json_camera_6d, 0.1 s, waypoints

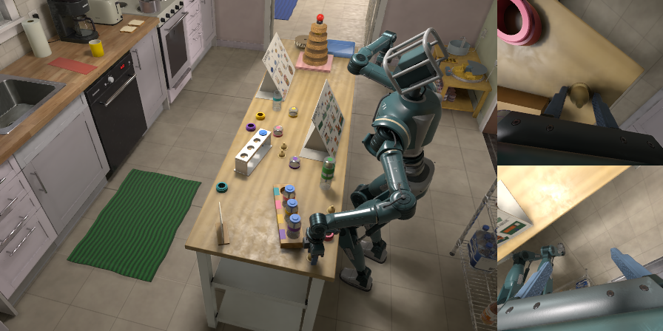R 742 -524 2128, 0 74 67, 56 -56 61, 110. L 254 364 1506, 0 74 67, 9 67 -74, 47. Base. Camera 1297, 0 -74 -67
{"right": {"position": [0.742, -0.524, 2.128], "rotation": [-0.827, -0.377, 0.417, 0.562, -0.558, 0.611], "gripper": 0.110}, "left": {"position": [0.254, 0.364, 1.506], "rotation": [0.996, -0.063, 0.064, 0.090, 0.671, -0.736], "gripper": 0.047}, "base": [0.000, 0.000, 0.000]}

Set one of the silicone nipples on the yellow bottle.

{"right": {"position": [0.742, -0.523, 2.128], "rotation": [-0.827, -0.377, 0.417, 0.562, -0.557, 0.611], "gripper": 0.110}, "left": {"position": [0.255, 0.364, 1.505], "rotation": [0.995, -0.064, 0.073, 0.097, 0.670, -0.736], "gripper": 0.024}, "base": [0.000, 0.000, 0.000]}
